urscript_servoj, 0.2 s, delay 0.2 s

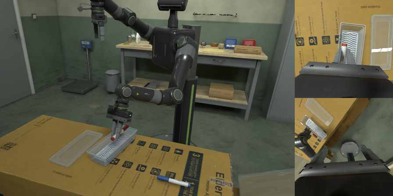R joints 119 -10 7 28 -115 36, 594 108 1243, 0 0 -100, 0 -100 0, 110. L joints 34 33 74 19 -91 33, 638 473 845, 30 22 -93, 59 -80 0, 16. Torso joints 688. Camera 891 1292 1388, -42 -82 -39, -90 44 2
servoj([2.0801, -0.1735, 0.1242, 0.4822, -2.0139, 0.6280]) # right
rq_move(0) # right
servoj([0.5911, 0.5825, 1.2829, 0.3298, -1.5817, 0.5847]) # left
rq_move(219) # left
set_torso([0.688])

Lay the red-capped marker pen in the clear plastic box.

servoj([2.0819, -0.1749, 0.1232, 0.4832, -2.0143, 0.6295]) # right
servoj([0.6492, 0.5168, 1.1603, 0.2645, -1.5066, 0.5591]) # left
rq_move(255) # left
